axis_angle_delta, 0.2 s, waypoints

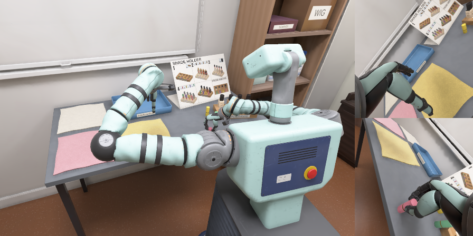R 440 70 54, 1 0 -100, 79 62 1, 13, tips 13 26 104, 18 51 105, 4 53 105. L 450 364 231, 0 0 -100, -100 0 0, 81, tips 13 10 103, 18 -89 104, 3 -89 105. Base. Camera -341 476 707, 79 -23 -56, -25 -97 4

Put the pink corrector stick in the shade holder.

right position: 0.1 0.0 2.5; rotation: -0.14 -0.17 0.98 0.8; gripper: 0.0; thumb: 0.1 0.9 -0.2; index: 0.0 -0.4 -0.1; middle: 0.0 -0.4 -0.1
left position: 0.0 -0.1 0.0; rotation: 0.72 -0.70 0.01 0.1
base: 0.0 0.1 0.0
